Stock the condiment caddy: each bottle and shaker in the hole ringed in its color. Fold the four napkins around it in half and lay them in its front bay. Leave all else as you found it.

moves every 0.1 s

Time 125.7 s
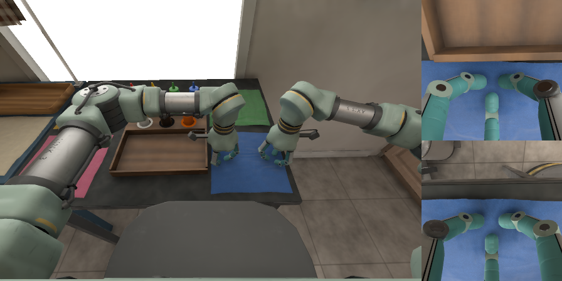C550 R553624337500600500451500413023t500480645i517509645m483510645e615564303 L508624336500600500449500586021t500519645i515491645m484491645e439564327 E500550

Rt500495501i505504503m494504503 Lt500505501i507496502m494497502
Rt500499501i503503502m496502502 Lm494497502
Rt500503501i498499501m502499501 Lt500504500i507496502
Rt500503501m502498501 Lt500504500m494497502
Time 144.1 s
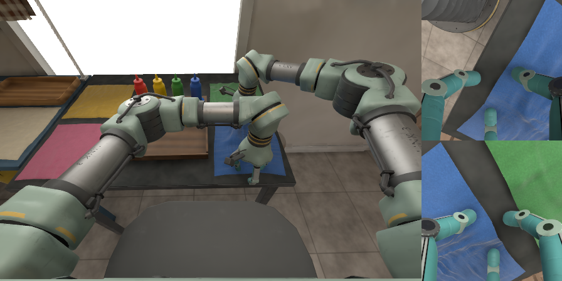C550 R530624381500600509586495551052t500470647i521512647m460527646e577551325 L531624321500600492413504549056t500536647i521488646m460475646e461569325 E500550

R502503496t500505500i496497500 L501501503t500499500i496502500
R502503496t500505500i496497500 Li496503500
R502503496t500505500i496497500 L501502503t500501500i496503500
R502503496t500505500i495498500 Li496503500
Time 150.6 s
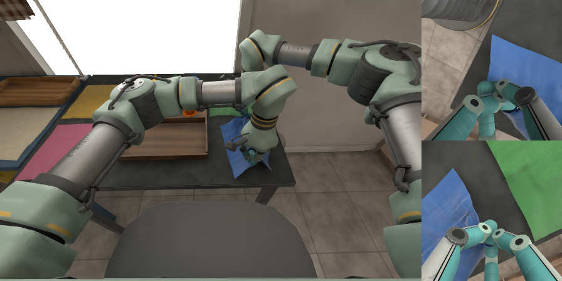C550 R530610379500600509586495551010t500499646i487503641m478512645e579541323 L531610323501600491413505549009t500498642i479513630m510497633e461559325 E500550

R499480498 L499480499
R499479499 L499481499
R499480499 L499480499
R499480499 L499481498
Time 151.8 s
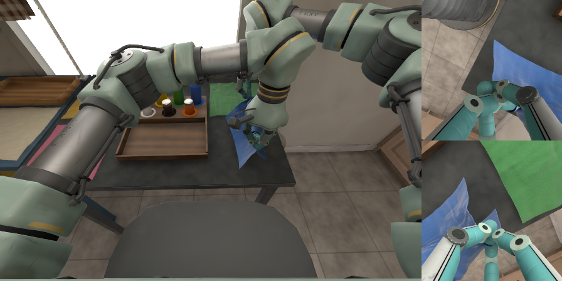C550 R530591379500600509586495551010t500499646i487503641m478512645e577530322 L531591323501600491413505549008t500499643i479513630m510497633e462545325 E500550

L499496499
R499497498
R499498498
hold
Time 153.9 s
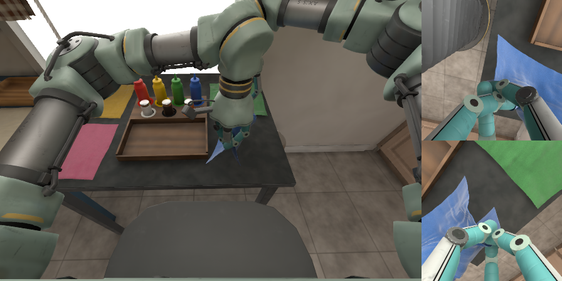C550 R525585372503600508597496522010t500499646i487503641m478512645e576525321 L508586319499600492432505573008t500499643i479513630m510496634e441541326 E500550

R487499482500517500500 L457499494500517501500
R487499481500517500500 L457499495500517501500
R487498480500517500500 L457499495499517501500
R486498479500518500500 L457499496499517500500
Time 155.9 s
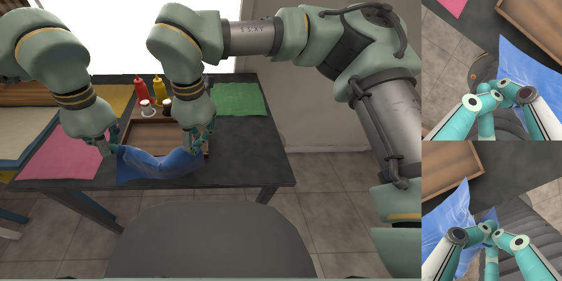C550 R492586321509600501560495420010t500499646i487502641m478513645e556529325 L436586314492600498539505592006t500501644i482511633m507494636e376532291 E500550

R488525482499509501500e485528506 L486525499500509501500
R495531491500505500500 L495530499
R500528496500502500500 L499527499501502500500
R501520498 L501520499
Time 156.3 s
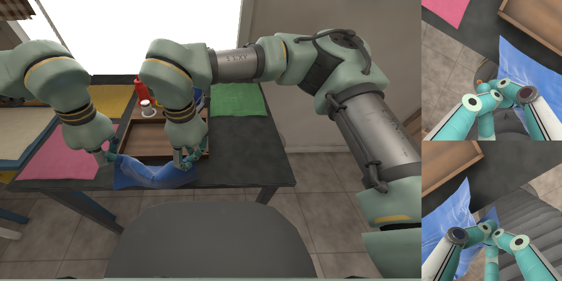C550 R489596316509600500552495415010t500499646i487502641m478513645e553539327 L433596314491600499547505588005t500501644i482511633m507494636e373538289 E500550

R501512499 L501512498
L501505499
R501501499
hold
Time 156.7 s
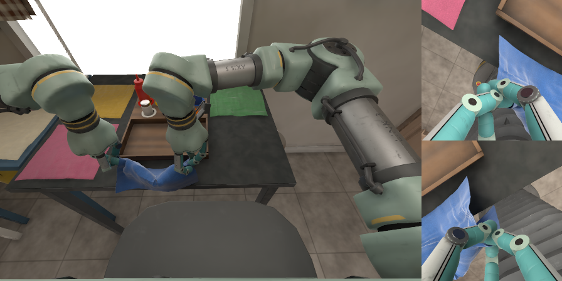C550 R489599316509600500553495415010t500499646i487502641m478513645e553541327 L433600314492600500547504588005t500501644i482511633m507493637e372540289 E500550

hold
hold
hold
R502499499 L502499499i506496505
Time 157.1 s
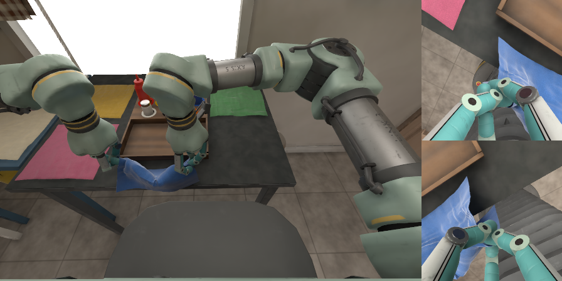C550 R489599316509600500553495415010t500499646i487502641m478513645e553541327 L432600314492600500547504588005t500502644i482511634m506493637e372540289 E500550

hold
hold
L502498499
hold
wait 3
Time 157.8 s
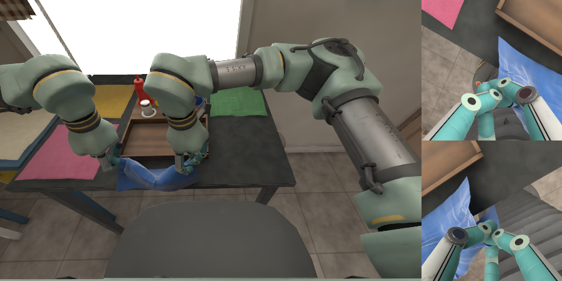C550 R489599316509600500553495415010t500499646i487502641m478513645e553541327 L433600314492600500547504588005t500502644i483511633m506493637e373540289 E500550

L500499499
R502499499 L499499499
L497499499
R503499499 L496498499
R503499499 L493498499
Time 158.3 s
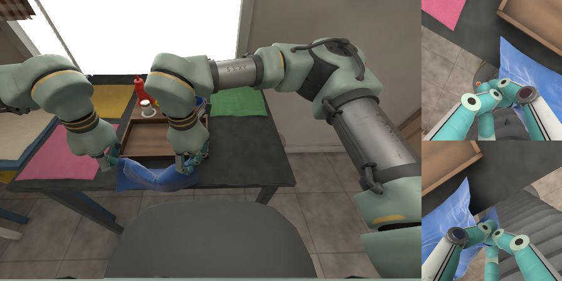C550 R489599316509600500553495415010t500499646i487502641m478513645e553541327 L432600314492600500547504588005t500502644i483510633m506493637e372540288 E500550

R504499500 L492498499
R504498500 L490499499
R504498500 L491499499
L492499499
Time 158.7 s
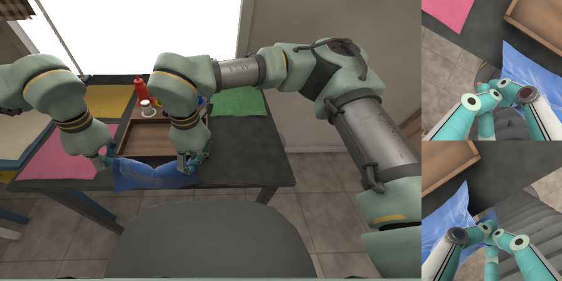C550 R490599316509600500553495415010t500499646i487502641m478513645e554541327 L428600314492600500547504588005t500502644i483510633m506493637e370541285 E500550

R503499499 L494498500
L496498500
hold
L499499499
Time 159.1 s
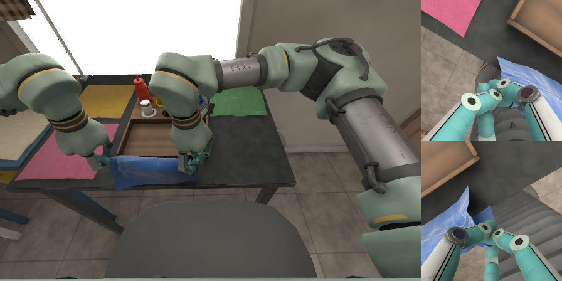C550 R491599317509600500553495415010t500499646i487502641m478513645e555541327 L426600315492600500547504588005t500502644i482510633m506493637e369541283 E500550

hold
hold
hold
hold
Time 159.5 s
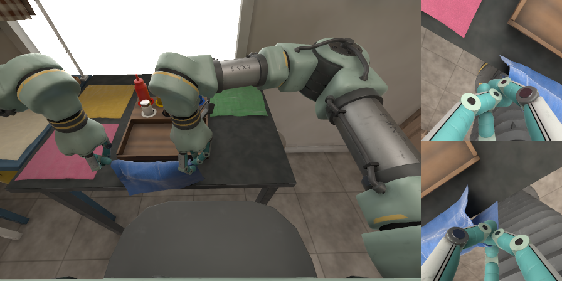C550 R491599317509600500553495415010t500499646i487502641m478513645e555541327 L426600315492600500547504588005t500502644i483510633m506493637e369541283 E500550

hold
hold
hold
Lt500503501i518489511m481499508
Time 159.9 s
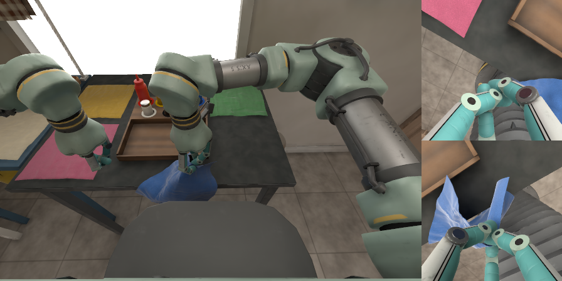C550 R491599317509600500553495415010t500499646i487502641m478513645e555541327 L426600315492600500547504588005t500502644i483510633m506493637e369541283 E500550

hold
L501498499t500502501i517490511m483500507
Lt500499499i513494509m494501502
hold
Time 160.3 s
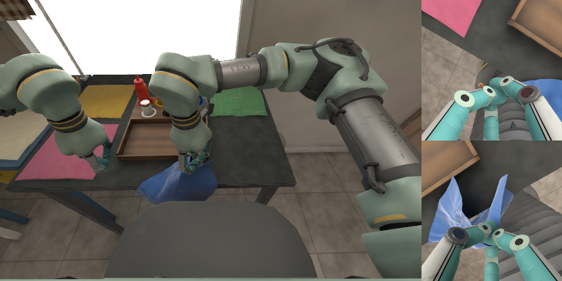C550 R491599317509600500553495415010t500499646i487502641m478513645e555541327 L426600314492600500547504588006t500505646i488505636m488492645e369541283 E500550

hold
Li512496508
hold
hold
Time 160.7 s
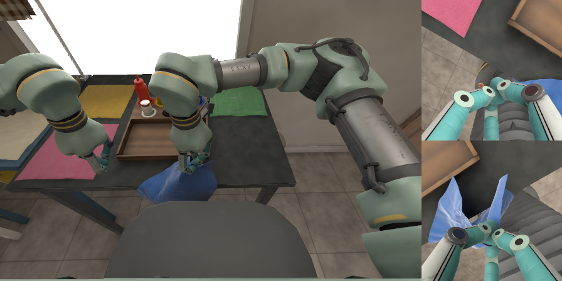C550 R491599317509600500553495415010t500499646i487502641m478513645e555541327 L426600315492600500547504588007t500507646i488504636m488492645e369541283 E500550

hold
Lt500497500i516494510m501502501
hold
Lm502502501
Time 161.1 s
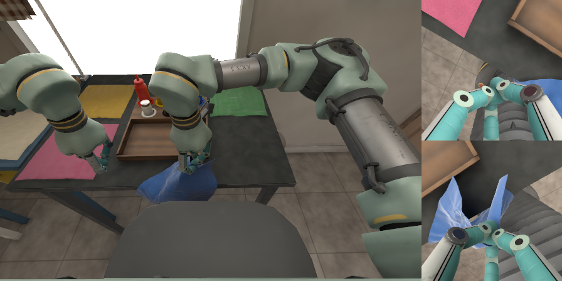C550 R491599317509600500553495415010t500499646i487502641m478513645e555541327 L426600315492600500547504588006t500506647i488503637m487491647e369541283 E500550

Lt500498500m504503500
Lm505504500
Lm505505499
Lt500498499i515495509m506505499
Lm507506498
Lt500497498i513496508m504504497
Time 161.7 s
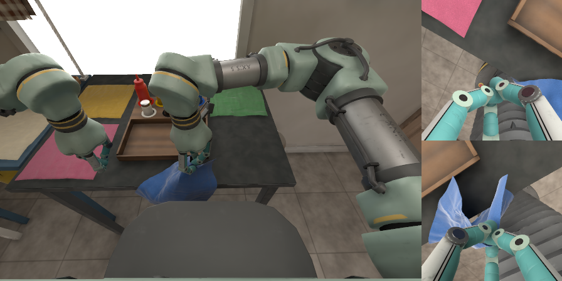C550 R491599317509600500553495415010t500499646i487502641m478513645e555541327 L426600315492600500547504588004t500506648i489503637m490492649e369541283 E500550

R502499500500499500500 Lt500495497i511497507m506506495
R503499500500498500500 Lm506506495
R505499500500496500500 Lm507506496
R507498499500494500500 Lt500495498
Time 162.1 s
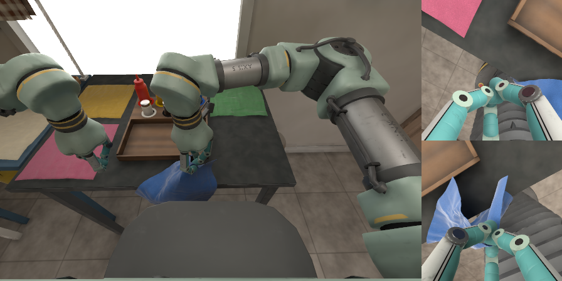C550 R492600317509600500555495417010t500499646i487502641m478513645e556541327 L426600315492600500547504588004t500505647i488503637m491492648e369541283 E500550

R509498499500492500500
R511499500500490500500
R512499501500489500500
R512499501500489500500
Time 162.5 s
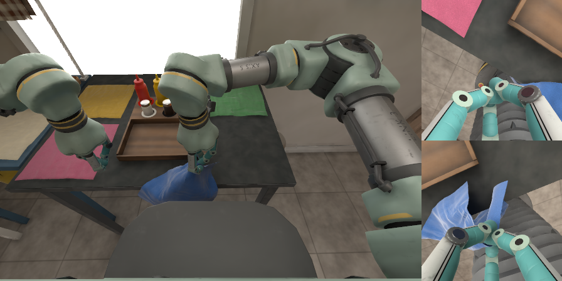C550 R495599317509600501565495424010t500499646i487502641m478513645e559540327 L426600315492600500547504588003t500505647i488503637m492492648e369541283 E500550

R512499500500489501500
R512499500500489501500
R512499500500489500500
R512498500501489500500
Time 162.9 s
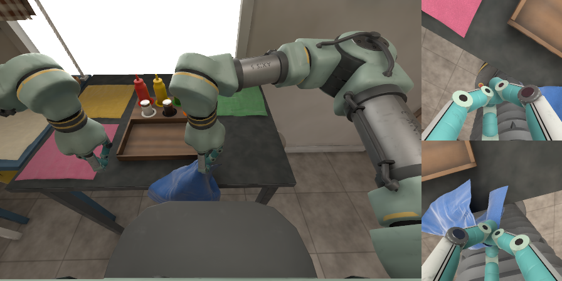C550 R499599318508600502575495434010t500499646i487502641m479513645e563539327 L426600315492600500547504588003t500505647i488503637m492492648e368541283 E500550

R512499500500489500500
R512499500500489500500
R512499501500489500500
R512498500500489500500
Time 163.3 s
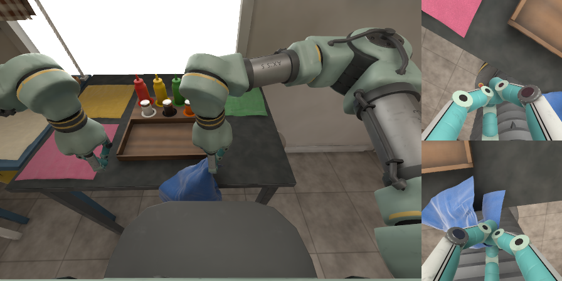C550 R503599318508600503583495445010t500499646i487502640m479513645e567537326 L426600315492600500547504588003t500505647i488503637m492492648e368541283 E500550

R512499500500489500500
R512499500500489500500
R512499501500488500500
R512498501500488500500
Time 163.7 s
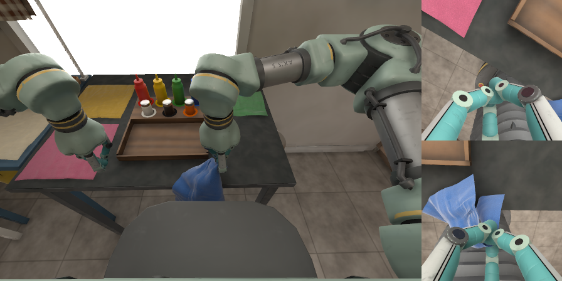C550 R507599319507600504590495458010t500499646i487502640m479513645e571536325 L426600315492600500547504588003t500505647i488503637m492492648e368541283 E500550

R512499501500489500500
R511499500500489500500 Lt500496498
R511500501500489500500
R511499501500489500500
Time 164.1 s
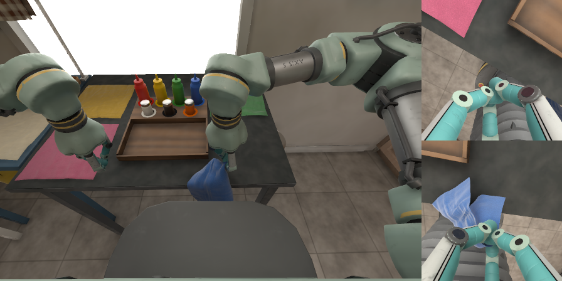C550 R511600320507600505596495471010t500499646i487502640m479513645e576534324 L426600315492600500547504588003t500505647i488503637m492492648e368541283 E500550

R512500501500489500500
R512500501500489500500
R511500502500488500500
R511500502500489500500
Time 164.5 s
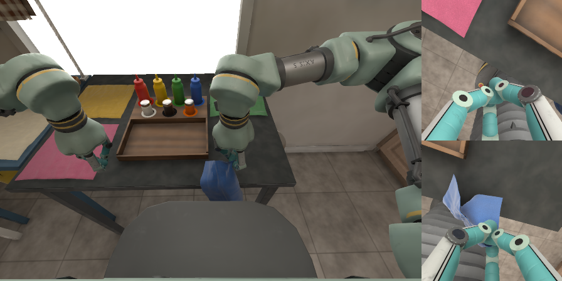C550 R514600321506600506599495485009t500499646i487502640m479513645e580534322 L426600315492600500547504588003t500505647i488503637m492492648e368541283 E500550

R511500502500489500500
R512500502500489500500
R512500502500489500500
R512500502500489500500
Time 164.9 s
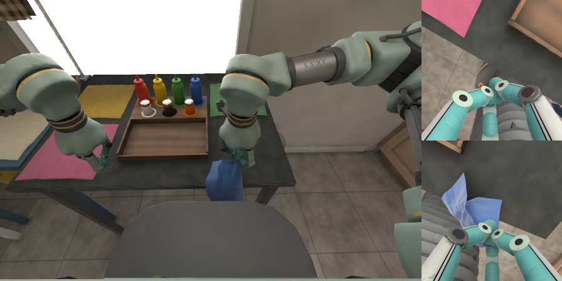C550 R518600322505600507600495498009t500499646i487502640m479513645e584533321 L426600315492600500547504588003t500505647i488503637m492492648e368541283 E500550

R511500502500489501500
R511500502501488501500
R511501502501488500500
R512501502500489500500
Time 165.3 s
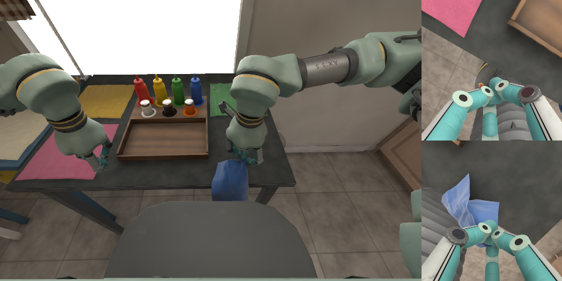C550 R522601323504600508599495513009t500499646i487502640m479513645e589532319 L426600315492600500547504588003t500505647i488503637m492492648e368541283 E500550

R511500502500489500500
R511500502500489500500
R511500502500489500500
R511500502500489500500
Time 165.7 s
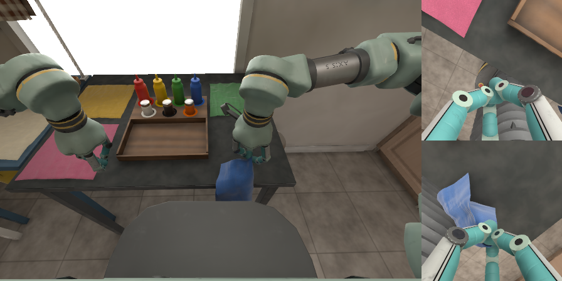C550 R526601324503600508596495526009t500499646i487502640m479513645e593532317 L426600315492600500547504588003t500505647i488503637m492492648e368541283 E500550

R511501504500489500500 Li511496507
R511501506500489500500
R510503514500490500500
R508505521500491500500i500491497
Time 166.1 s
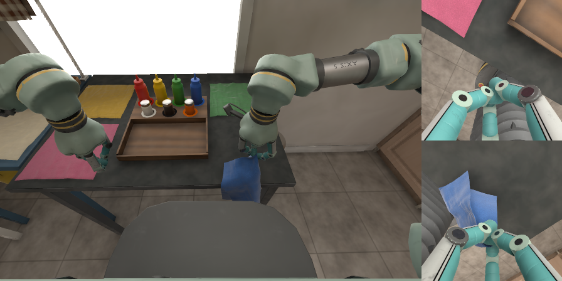C550 R529602328502600508592495539009t500499646i487502640m480513645e597532315 L426600315492600500547504588003t500505647i488503637m492492648e368541283 E500550

R505507527500493500500
R503508530500495500500
R502508530501496500500
R502507530501496500500
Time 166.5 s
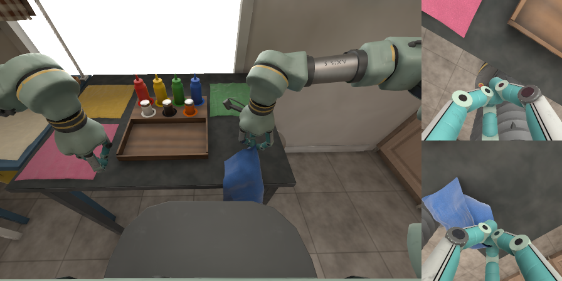C550 R530606338501600508589495545009t500499646i487502640m480513645e597534316 L426600315492600500547504588003t500505647i488503637m492492648e368541283 E500550

R501507530501496500500
R501507531500496500500
R502508530500497500500
R502508530501497500500
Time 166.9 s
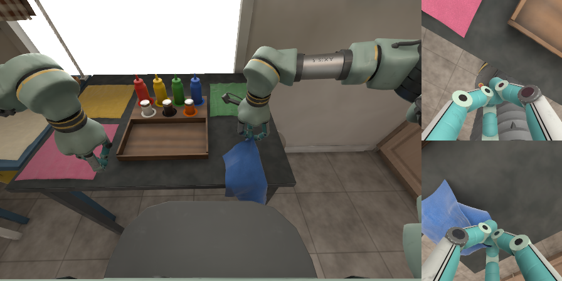C550 R530609350501600508587495549009t500499646i487502640m480513645e594536317 L426600315492600500547504588003t500505647i488503637m492492648e368541283 E500550

R501509530
R501509530
R502510529
R502511529
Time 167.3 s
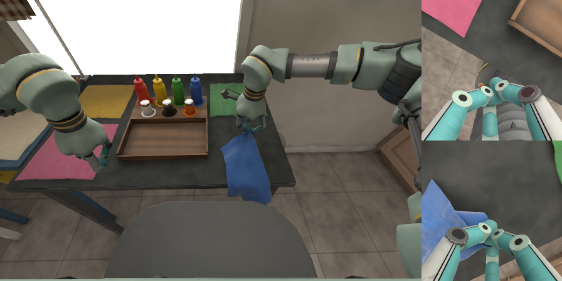C550 R530612360501600509586495550009t500499646i487501640m480513645e590538320 L426600314492600500547504588003t500505647i488503637m492492648e368541283 E500550

R502511529
R501510529
R501510529
R501510528
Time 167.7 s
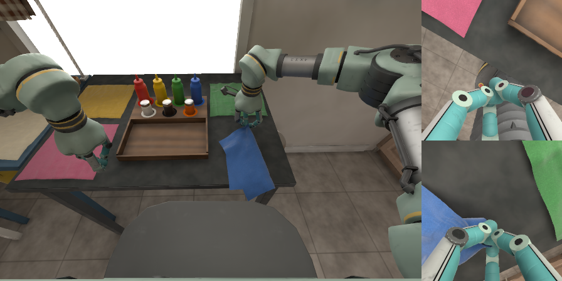C550 R531617372501600509586495550009t500499646i487501640m480513645e584542322 L426600314492600500547504588003t500505647i488503637m492492648e368541283 E500550

R501509525
R501507520
R501504514
R501502508
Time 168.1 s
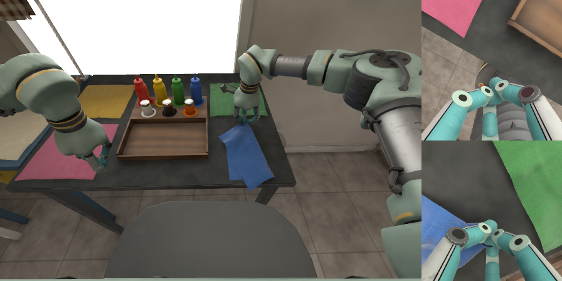C550 R531620379501600509586495550009t500499646i487501640m480513645e579545324 L426600314492600500547504588003t500505647i488503637m492492648e368541283 E500550

R501501503500499500500
hold
hold
hold
L503499499500498500500t500497498
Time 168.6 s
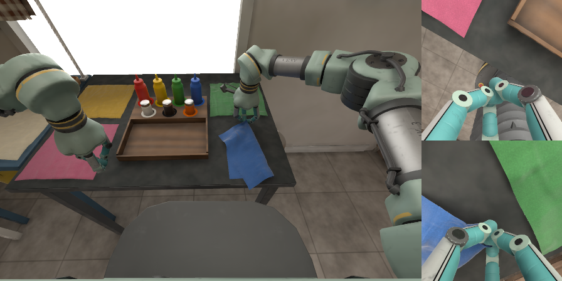C550 R531620380501600508586495551009t500499646i487501640m480513645e578546324 L426600314492600500547504588003t500505647i488503637m492492648e368541283 E500550

R501498500 L506499499500497500500t500504500i517492509m499503498
R502498500 L511499499501494499500t500517500i529485510m489497499
R502499501 L516499500501491499500t500520500i537481510m482493499
R503499501 L522500500502487498500t500519499i531483507m484494499
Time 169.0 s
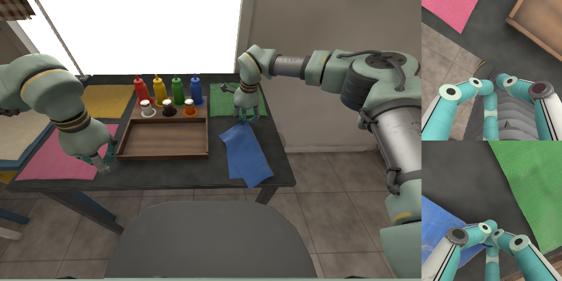C550 R531620380501600509586495551009t500499646i487501640m480513645e578546325 L429600315493600500541503591018t500519647i510492645m484490647e370541285 E500550

R503499502 L527501500502484498500t500513500
R504499502 L530501500503482498500t500507500i507497500
R503499502 L530500500503481498500
R503499502 L530500500503481498500t500500499i501501500
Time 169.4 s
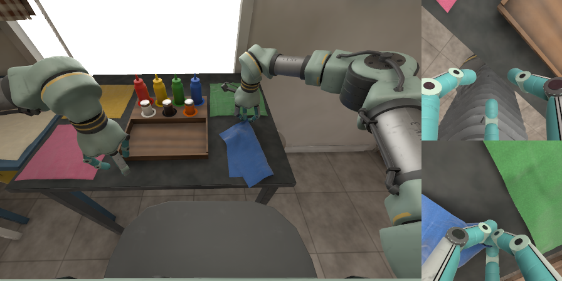C550 R532620381501600508586495551009t500499646i487501640m480513645e578546325 L439600315495600502521500598046t500532647i526484646m473484646e375543293 E500550

R503498502 L530500500503481497500
R503498502 L531501500503481497500
R504498502 L531501500503481497500
R503499502 L530501500503481498500
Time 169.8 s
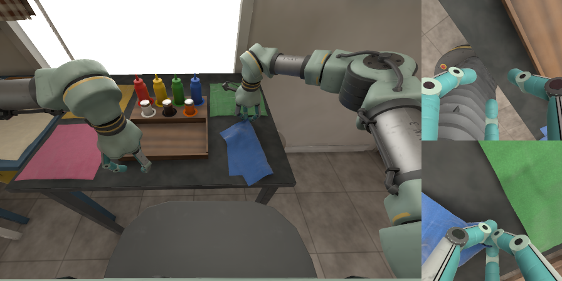C550 R533620383501600508586495551009t500499646i487501640m480513645e577546325 L449601315497600504497496600046t500531646i527485646m473484646e382546301 E500550

R504499502 L530501500503482498500
R503499502 L530501500502482498500
R503498503 L530500500503482497500
R503499502 L530500500503481497500
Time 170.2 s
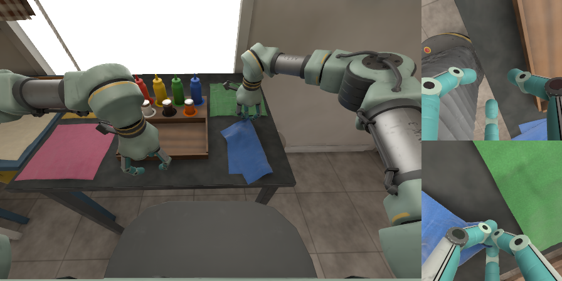C550 R534620384501600508586495551009t500499646i487501640m480513645e577546325 L460602316499600507475493596046t500531646i527485646m473484646e391548309 E500550

R503499502 L530500500503481497500
R503499502 L530501500503481497500
R503498502 L530501500503481498500
R503498502 L530501500503482498500
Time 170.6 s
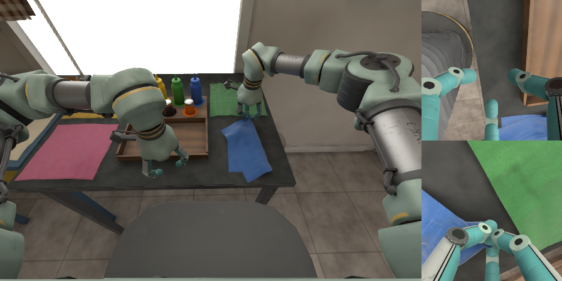C550 R534620385501600508586495551009t500499646i487501640m480513645e576547325 L471602317500599511452491587046t500531646i527485646m473484646e402551316 E500550

R503498502 L529501500502482498500
L526500500502484498500
R502499501 L521500500502487498500
L514500500502491498500
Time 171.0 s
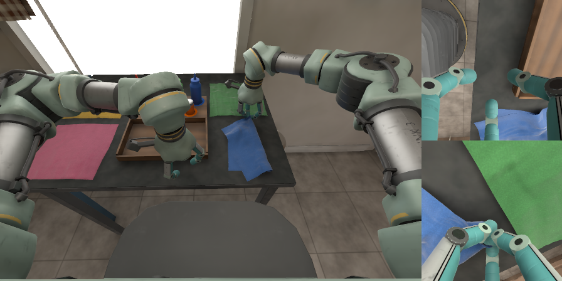C550 R535620386501600508586495551009t500499646i487501640m480513645e576547325 L480603317500599513435490576046t500531646i527485646m473484646e412553321 E500550

L508500500501494499500
L504499499
hold
hold
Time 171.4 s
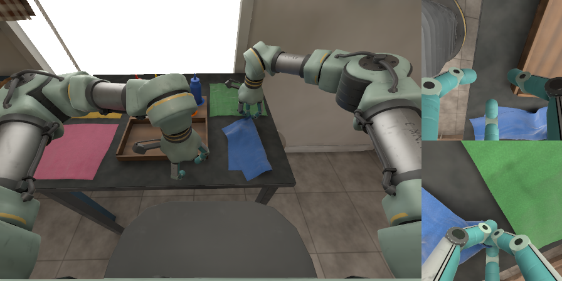C550 R535620386501600509586495551009t500499646i487501640m480513645e576547325 L482603317500599514431490572046t500531646i527485646m473484646e415554322 E500550

hold
hold
hold
R499498499 L499499499
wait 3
L502500499501499500500
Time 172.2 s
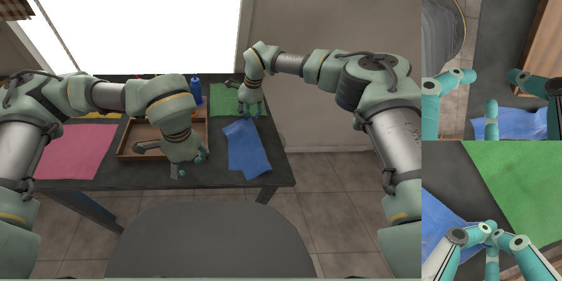C550 R535620386501600509586495551009t500499646i487501640m480513645e575547325 L482603317500599514432490572046t500531646i527485646m473484646e415554322 E500550

L506500500501498499500
L512501501502497499500
L519501502502495499500
L526503502503493499500
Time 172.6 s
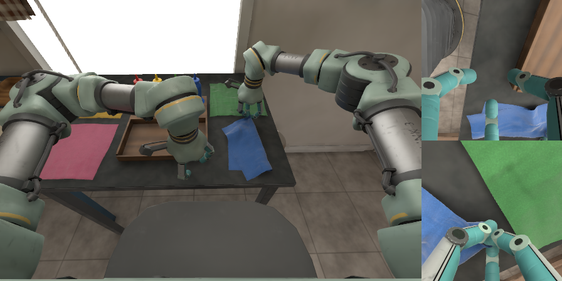C550 R535620386501600509586495551009t500499646i487501640m480513645e576547325 L487604318500599516428489569046t500531646i527485646m473484646e418555323 E500550

L532504503503492498500
L536505504504491498500
L537504504504491498500
L537504504504491498500
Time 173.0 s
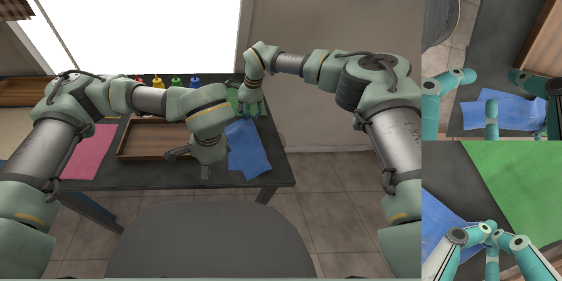C550 R535620386501600509586495551009t500499646i487501640m480513645e575547325 L500606320500598520421488560046t500531646i527485646m473484646e431556326 E500550

L536504504504491498500e536495504
L536505505504491498500e534494503
L536505505504492498500e536494501
L536505505503494498500e534494500
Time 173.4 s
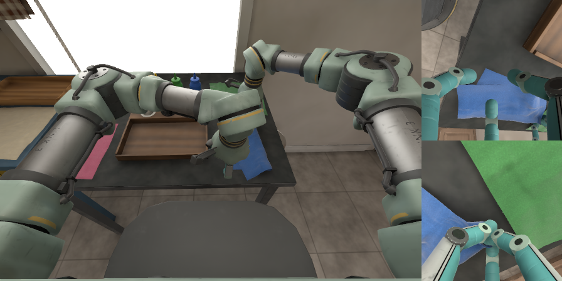C550 R535619386501600508586495551009t500499646i487501640m480513645e575546325 L513608322500597525415487550046t500531646i527485646m473484646e445554327 E500550

L536506505502496499500
L536507505501498499500
L535507505
L532512505e528504496
